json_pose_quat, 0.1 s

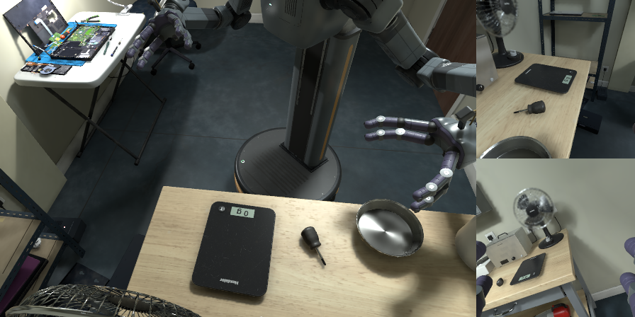R 536 -85 1121, 65 76 -7, 68 -62 -40, 151, tips 22 -87 176, 22 87 176, -22 87 176, -22 -87 176. L 337 568 1068, 85 -43 -30, -45 -89 -3, 151, tips 22 102 167, 22 -100 168, -22 -100 168, -22 100 168. Camera 832 707 1586, -37 -53 -77, -79 61 -3
{"right": {"position": [0.536, -0.085, 1.121], "rotation": [0.406, -0.713, -0.162, -0.548], "gripper": 0.151, "thumb": [0.022, -0.087, 0.176], "index": [0.022, 0.087, 0.176], "middle": [-0.022, 0.087, 0.176], "ring": [-0.022, -0.087, 0.176]}, "left": {"position": [0.337, 0.568, 1.068], "rotation": [0.127, 0.781, -0.196, 0.579], "gripper": 0.151, "thumb": [0.022, 0.102, 0.167], "index": [0.022, -0.100, 0.168], "middle": [-0.022, -0.100, 0.168], "ring": [-0.022, 0.100, 0.168]}}

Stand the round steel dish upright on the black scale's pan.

{"right": {"position": [0.535, -0.085, 1.121]}, "left": {"position": [0.350, 0.585, 1.053], "rotation": [0.103, 0.829, -0.156, 0.527], "thumb": [0.022, 0.101, 0.167], "index": [0.022, -0.098, 0.169], "middle": [-0.022, -0.098, 0.169], "ring": [-0.022, 0.098, 0.169]}}
